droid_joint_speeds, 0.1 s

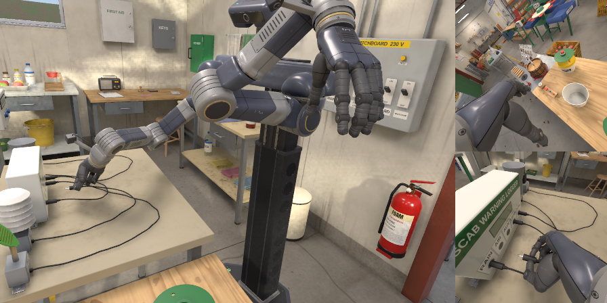R joints 34 51 -67 81 8 -102 141, 590 -280 61, 52 5 -85, -21 -96 -18, 2, tips 18 34 106, 19 57 108, 7 44 64, -10 41 57, -21 41 52. L joints -5 106 36 95 -87 -111 -34, 359 449 460, 4 1 -100, -52 -85 -3, 96, tips 15 12 123, 21 -106 124, 4 -106 125, -13 -107 122, -28 -104 102. Torso joints 607. Base. Camera 760 668 555, -62 -69 -36, -76 65 7

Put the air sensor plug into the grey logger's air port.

[-0.05, 0.05, 0.10, -0.46, 0.08, 0.42, -0.16, 1.00, -0.002, 0.019, -0.008, 0.000, -0.020, -0.010, 0.000, 0.000, 0.000, 0.000, 0.000, 0.000, 0.000, 0.000, 0.000, 0.00, 0.00, 0.00, -0.01, 0.00, 0.00, 0.00, 0.00, 0.000, 0.000, 0.000, 0.000, 0.000, 0.000, 0.000, 0.000, 0.000, 0.000, 0.000, 0.000, 0.000, 0.000, 0.000, -0.001, 0.000, 0.000, 0.00]
